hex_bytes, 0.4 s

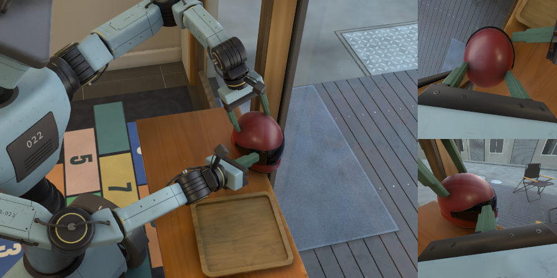R 136 973 853, 76 18 62, 65 -25 -72, 0. L 133 926 954, 33 93 -13, -86 24 -45, 83. Camera 1794, 1 73 69, 100 -2 0

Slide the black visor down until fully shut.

7E18027FC800800800FFF800800800800800800427
